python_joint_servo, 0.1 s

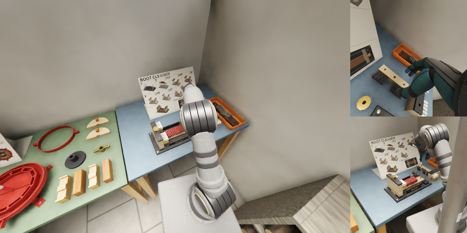R joints -18 28 -32 93 -24 44 90, 551 -145 129, 17 5 -98, 17 -98 -2, 43, tips 13 11 104, 20 68 105, 6 67 105. Torso joints 507. Base. Camera 17 140 658, 66 -16 -74, -23 -97 0
arm.servo_j([-0.321, 0.494, -0.563, 1.629, -0.418, 0.767, 1.575])
arm.gripper.move(0.043)
arm.move_thumb(0.013, 0.011, 0.104)
arm.move_index(0.020, 0.068, 0.105)
arm.move_middle(0.006, 0.067, 0.105)
torso.move(0.507)
base.move(0.000, 0.000, 0.000)

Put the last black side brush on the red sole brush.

arm.servo_j([-0.209, 0.644, -0.551, 1.552, -0.359, 0.655, 1.575])
arm.gripper.move(0.044)
arm.move_middle(0.006, 0.068, 0.105)
